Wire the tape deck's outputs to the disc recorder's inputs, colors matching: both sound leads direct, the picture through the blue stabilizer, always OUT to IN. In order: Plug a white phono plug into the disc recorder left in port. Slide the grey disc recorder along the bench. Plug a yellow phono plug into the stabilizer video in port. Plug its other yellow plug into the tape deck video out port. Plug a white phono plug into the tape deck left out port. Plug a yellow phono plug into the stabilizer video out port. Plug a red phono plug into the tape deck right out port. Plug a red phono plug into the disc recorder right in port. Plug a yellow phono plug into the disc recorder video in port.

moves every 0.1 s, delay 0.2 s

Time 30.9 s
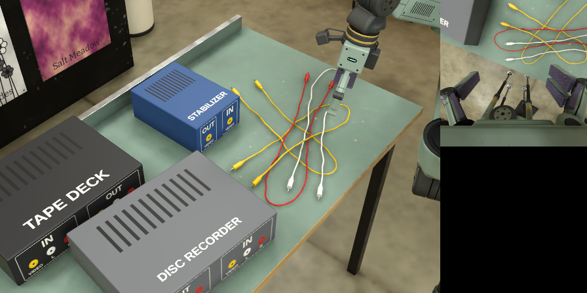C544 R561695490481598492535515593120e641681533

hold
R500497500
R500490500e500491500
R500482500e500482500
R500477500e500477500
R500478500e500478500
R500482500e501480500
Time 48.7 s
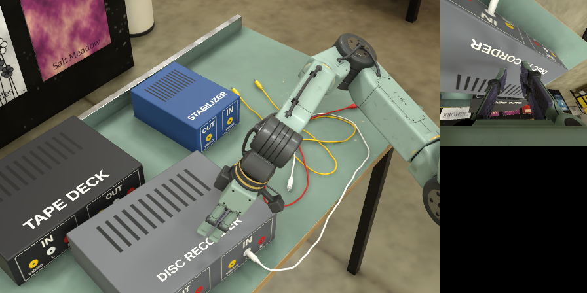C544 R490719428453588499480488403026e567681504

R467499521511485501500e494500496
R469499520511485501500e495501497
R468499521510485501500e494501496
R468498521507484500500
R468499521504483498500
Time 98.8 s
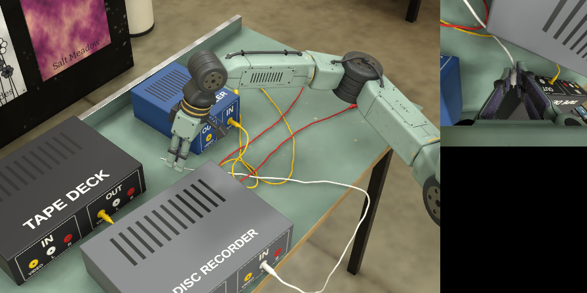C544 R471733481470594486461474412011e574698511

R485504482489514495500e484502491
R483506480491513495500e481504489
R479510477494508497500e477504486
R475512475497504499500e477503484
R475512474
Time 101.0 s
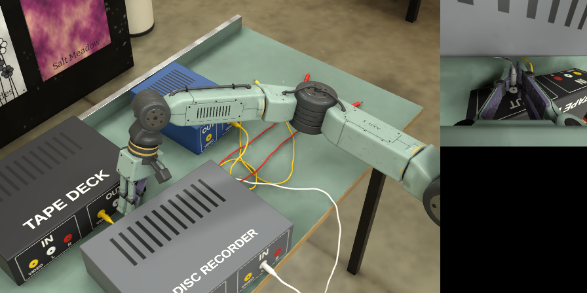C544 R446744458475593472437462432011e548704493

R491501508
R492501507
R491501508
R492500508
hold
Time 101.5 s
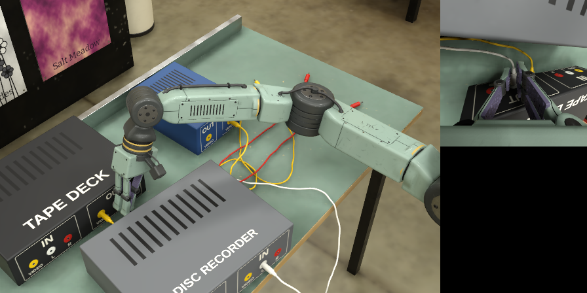C544 R444744460477593471437463432011e546703491

hold
hold
hold
R498500502
R501500500
R502499499
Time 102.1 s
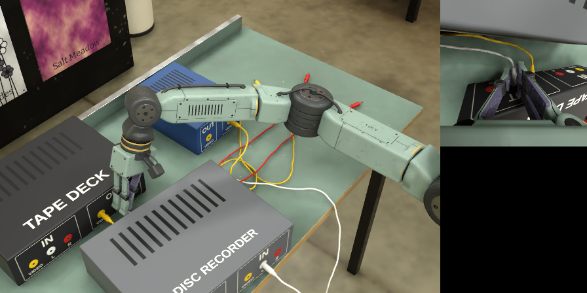C544 R443744460475593472437463432011e546703491

R502499500
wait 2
R502499500500500499529
hold
R501499499
hold
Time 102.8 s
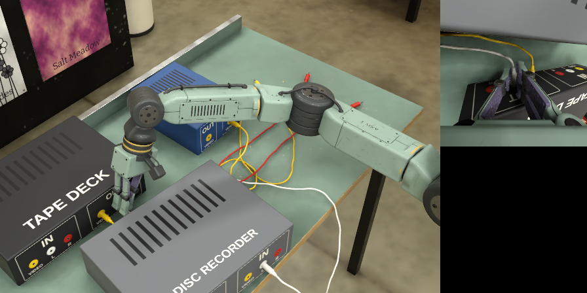C544 R443744460475593472437462432013e547703492

hold
hold
hold
hold
hold
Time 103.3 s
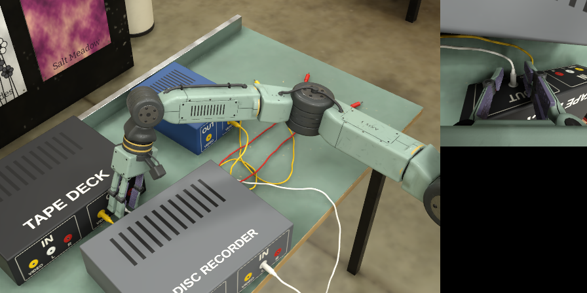C544 R444744460475593473437463432040e547703492

hold
R504491502
R508482503
R511473504
R514468504501500501500e510483509
R518464502503501502500e515478512
R522464500506503504500e520477515
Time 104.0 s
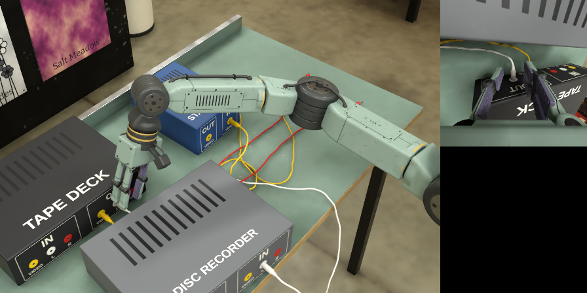C544 R448734462474593473437463432040e550698495

R529472504510505507500e529478521
R535482512513507508500
R534490525514507508500
R529496535515507508500
R527499542515507507500e540487518
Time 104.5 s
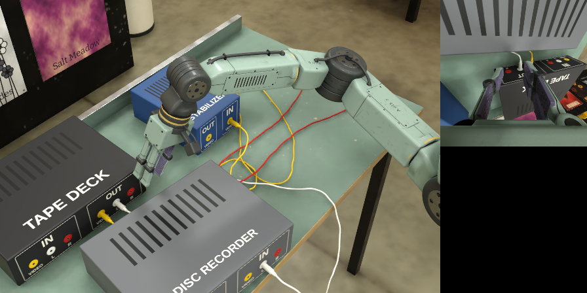C544 R464720467460592495435468431040e568687506

R527500544514507506500e539487515
R528500545510507503500e536493513
R528500547506506500500e534497511
R528500548504505498500e534499510
R529500548503505498500e534499508
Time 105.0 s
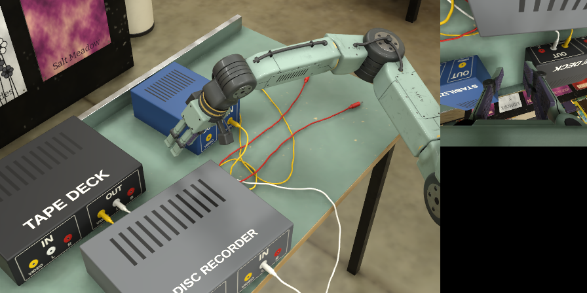C544 R479720490454586520429477434040e589683514

R529500547503506498500
R529500548503506498500
R529500548503506498500e530502504
R529500548503506497500e528499502
R528500547503505497500e526499501
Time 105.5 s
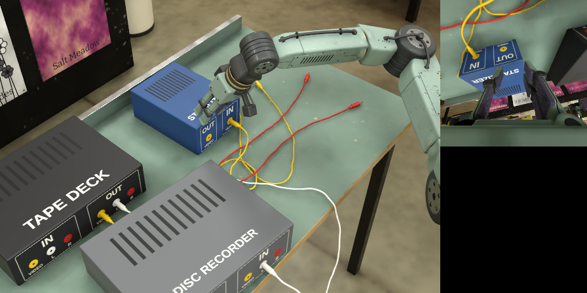C544 R495720517459586529421483441040e607684518

R529500549503505498500e526502501
R529501548503506498500e524502500
R529501548503506498500e522501499
R526503548503505498500e520502499
R524506548503505499500
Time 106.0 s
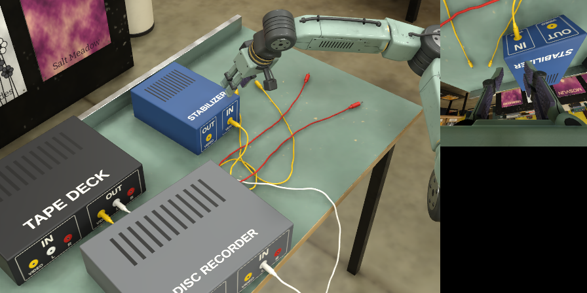C544 R511720542466586537415489448040e621685518

R517515546502505500500
R509524543501505501500
R496530528e494517504
R486530512500501501500e490513503
R487521504
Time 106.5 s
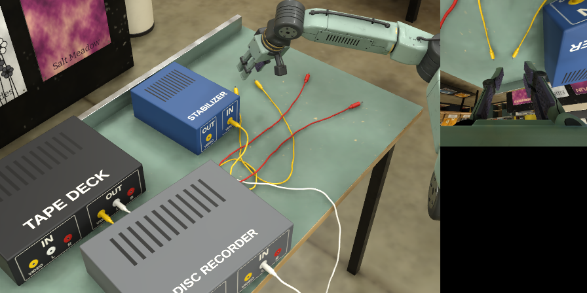C544 R518730565469585542411490455040e624692519

R492512501
R496505500
R498502499
hold
hold
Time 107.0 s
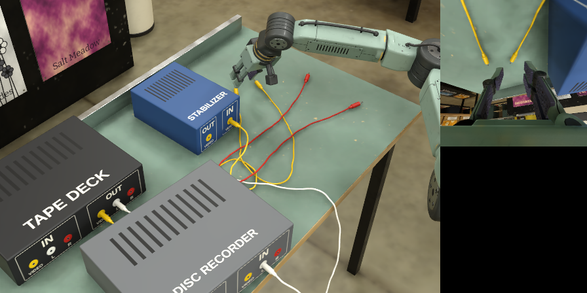C544 R514737566469585542411490455040e621695520

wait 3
R499502501498502500488
R498504501495504498500
R497506502491506496500
R496507503488507495500
R496509503486508495500
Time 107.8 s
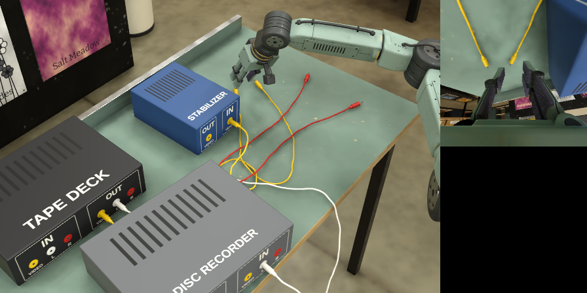C544 R514738567473589537409489461028e617695520

R495510503486509494500
R495509503486510493500
R495509503487510492500
R496509503488510492500
R496511503488509492500
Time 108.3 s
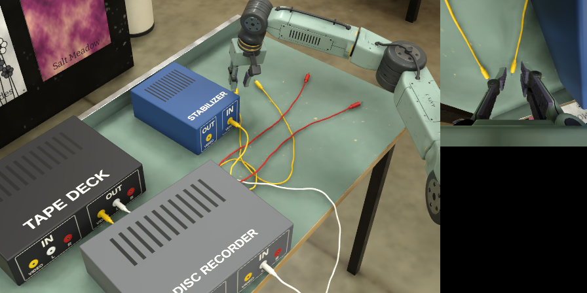C544 R511743568488598515403492479028e598696519

R496514502490507494500
R497517501493506495500
R499516501497504497500
R500510501
R501505501
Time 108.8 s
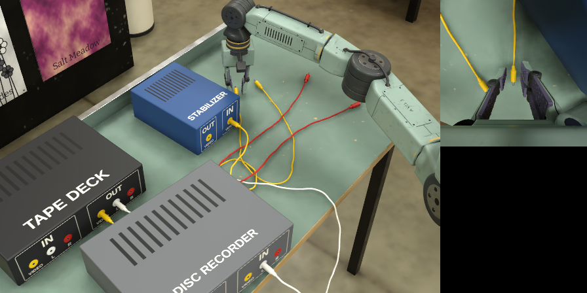C544 R509751569500600499400500493028e581699515

hold
hold
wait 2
R499500500500500500472
hold
hold
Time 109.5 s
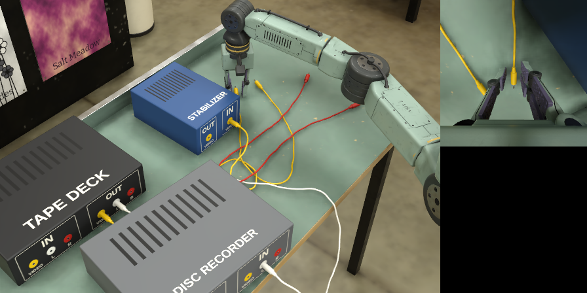C544 R510752569500600500400500493028e581700515

hold
hold
hold
hold
hold
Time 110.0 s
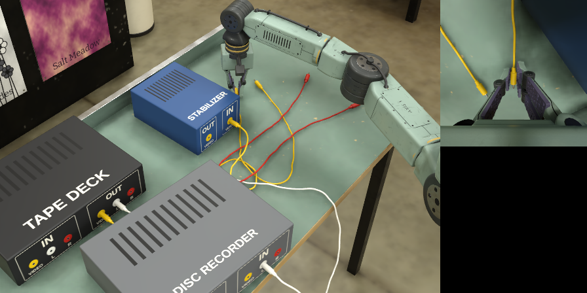C544 R509752569500600500400500493011e581700515

hold
hold
R501490500e501490499
R502479498501499500500e505485500
R507472492504497503500
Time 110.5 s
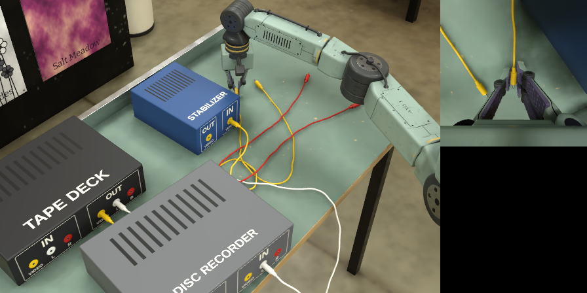C544 R509751569500600500400500493010e581699515

R512472485507494506500
R517474480510492507500
R519477476511491508500
R520482474512490508500
R522487472513489507500e556494500
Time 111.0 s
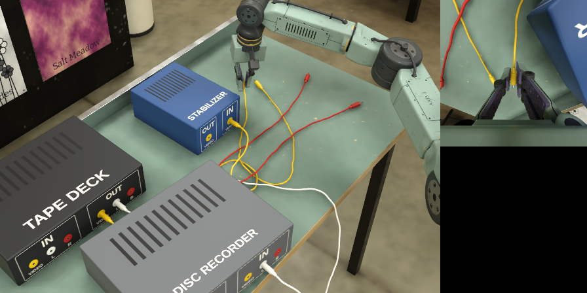C544 R516737561489598515402492481010e606692520

R521492469514489507500e553496497
R518496466514489507500e547500495
R511499459511489505500e534501495
R504501452507488502500e520499496
R498501450501487498500e502494498
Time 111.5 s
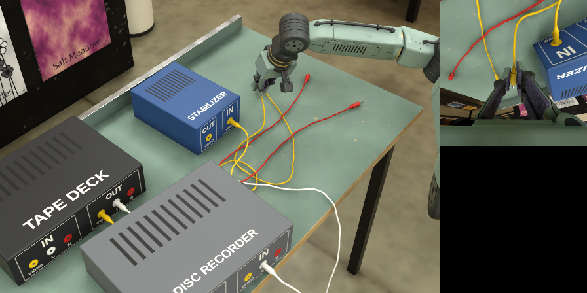C544 R526733543472589536409488459010e632691518

R493500452495487493500
R490500456491488489500
R488501459489488487500
R482502464489489487500e459494503
R476503468489489487500e452494501
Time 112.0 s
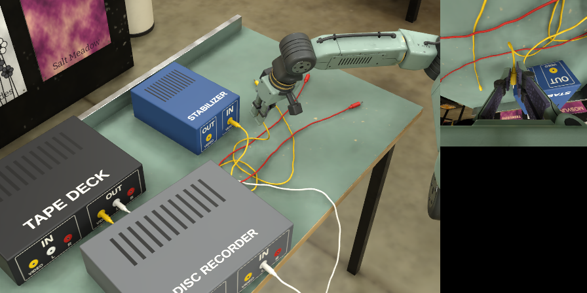C544 R522733519477595522420495440010e625688518

R473508471490489487500e448498499
R473514475491489488500
R473520485493492491500
R474523496495495494500
R481519503498497497500
